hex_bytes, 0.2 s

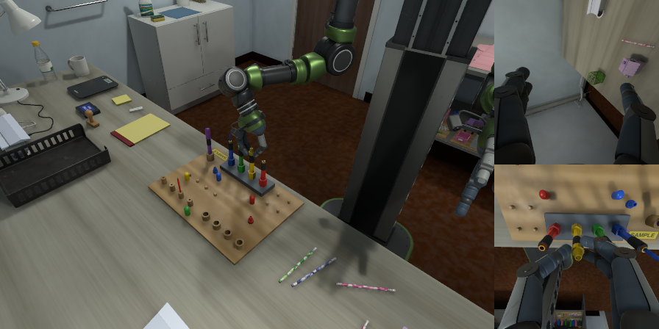R 11 630 804, 0 100 0, -79 0 62, 12, tips 0 -15 145, 12 14 146, -12 14 147. L 365 369 352, -52 51 -69, 31 86 41, 126, tips 0 75 145, 12 -74 147, -12 -74 147. Base. Camera 775, 0 65 76, 100 1 0

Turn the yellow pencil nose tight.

7FE7FD8077FC7F0C00F578008118008007D38018007EA801800800800800800800000800800800800800800800800800800800800
